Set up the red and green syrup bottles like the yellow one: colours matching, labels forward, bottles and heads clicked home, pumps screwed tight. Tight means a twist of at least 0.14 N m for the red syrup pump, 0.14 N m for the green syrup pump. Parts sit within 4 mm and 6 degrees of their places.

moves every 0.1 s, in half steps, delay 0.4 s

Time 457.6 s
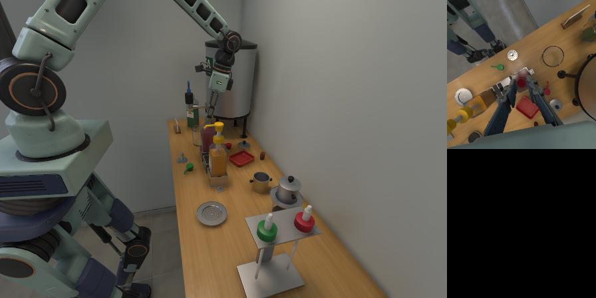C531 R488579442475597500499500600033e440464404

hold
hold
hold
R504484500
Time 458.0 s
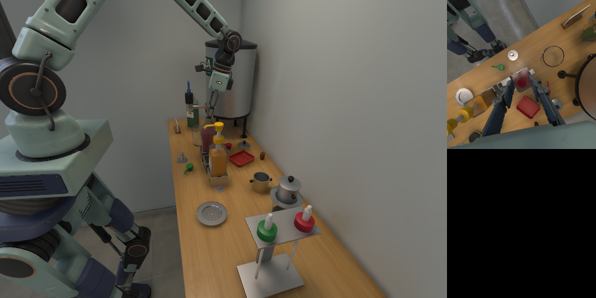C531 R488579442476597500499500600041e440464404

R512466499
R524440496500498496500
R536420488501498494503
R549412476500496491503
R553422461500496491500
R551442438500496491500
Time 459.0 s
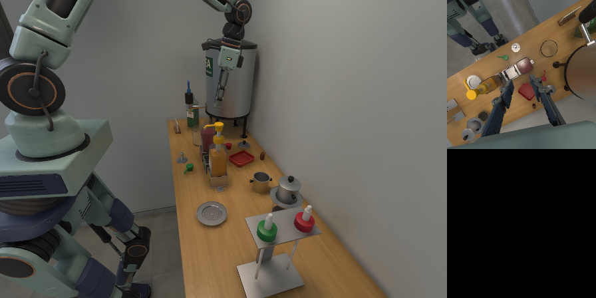C531 R499558437482598499496500600044e438459398

R525500399
R526504395
R526506391498500499500
R525506395
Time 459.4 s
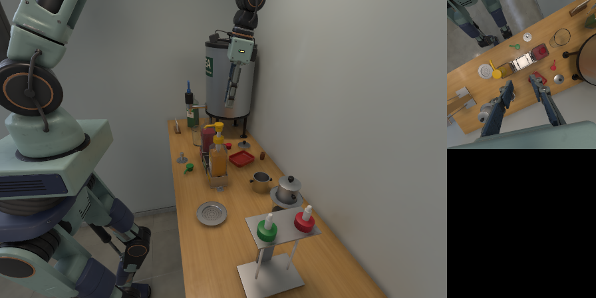C531 R508552414485599500494500600047e438455388

R525504395499498497503
R526504397
R527506394499500497503
R529506394
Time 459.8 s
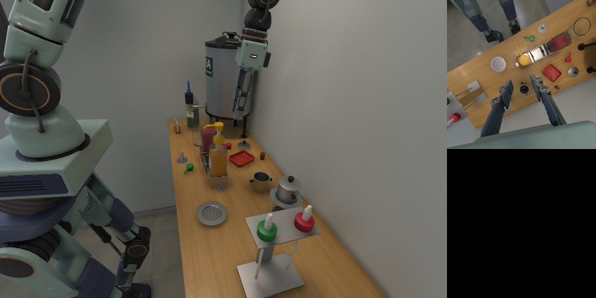C531 R514553391486599499494500600047e441455381

R532504398499498497500
R534504399498498495500
R535504397498498495500
R539504401499498493500
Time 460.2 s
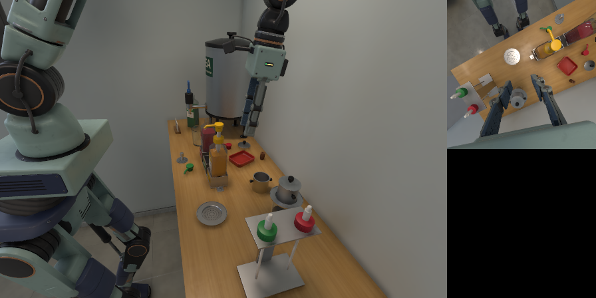C531 R520554368488599500493499600051e447456374

R545504402499496493503
R548502406500496491500e539532463
R552502407501496489503e538534460
R547508418501496489500
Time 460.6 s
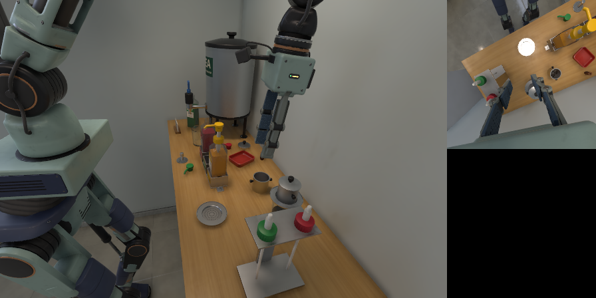C531 R528555346490600499492500600051e454460366

R539516434500496491500
R526522459499498493500
R512522484
R502514496
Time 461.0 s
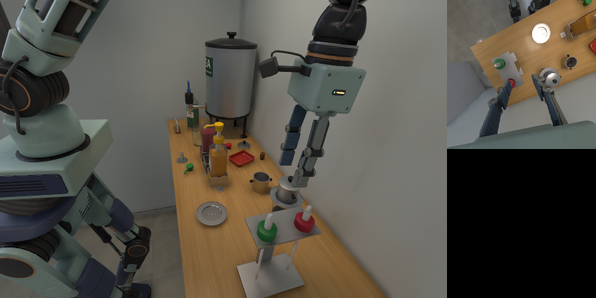C531 R538555325496600500489499599055e462468357

hold
hold
hold
hold
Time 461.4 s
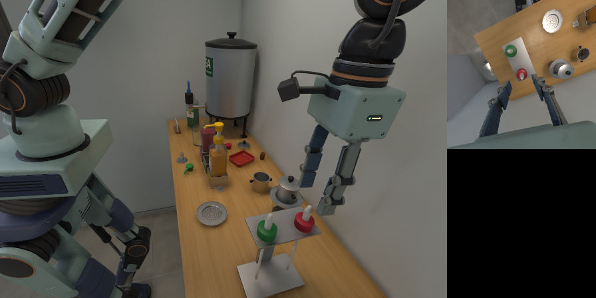C531 R543560318500600500488500599055e465471354

R499510502
R499522502500500500496
R498540504
R499554502500500500495
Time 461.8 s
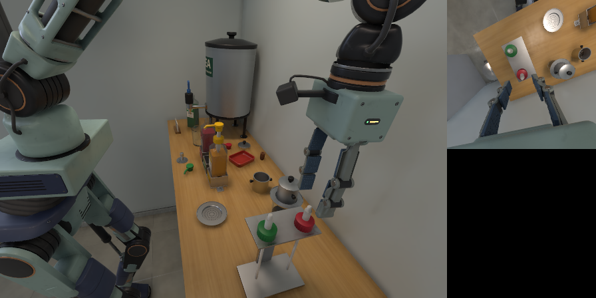C531 R543560318500600500488500599055e465471354

R499552502
R500544500
R500530500
R500520500
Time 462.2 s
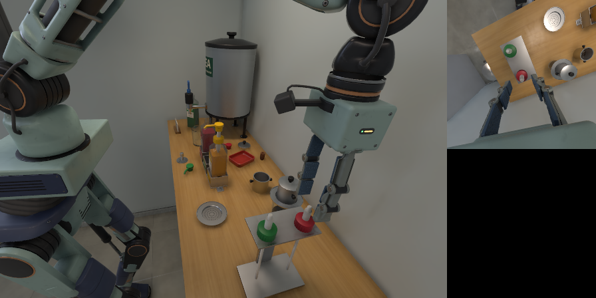C531 R543566318500600500488500599050e466473354

R500510500
hold
hold
R500500500500500500471
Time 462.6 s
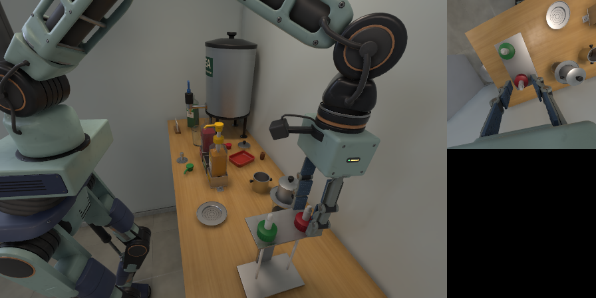C531 R543574318500600500488500599050e468474354

hold
hold
hold
hold
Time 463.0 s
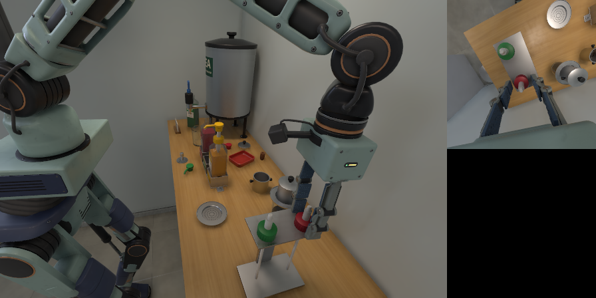C531 R543576318500600500488500599050e468475354

hold
hold
hold
R500482500
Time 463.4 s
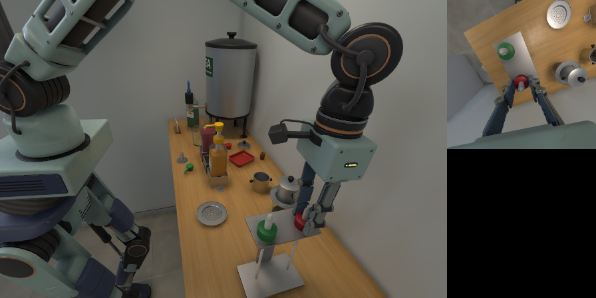C531 R543576318500600500488500599034e468475354

R500462500
R498432499
R500410500
R500394500
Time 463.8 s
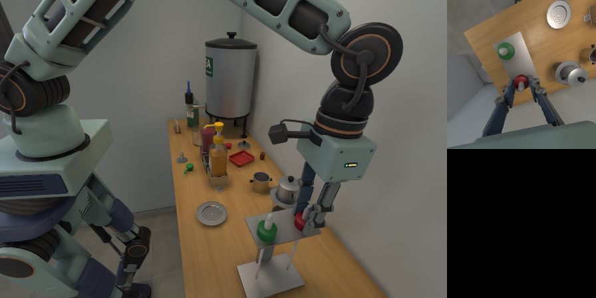C531 R543576318500600500488500599034e468475354

R499394502
R500390500
R497392505499498502500
R490412531499484502500
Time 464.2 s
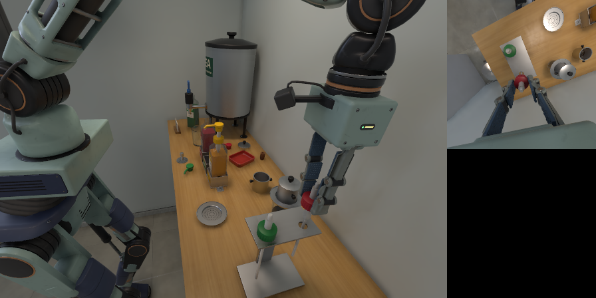C531 R543557318501600500488500599034e463470354

R481434560500468500500
R472456584500456500500e459460541
R466468597499448502500
R466478601501446503500
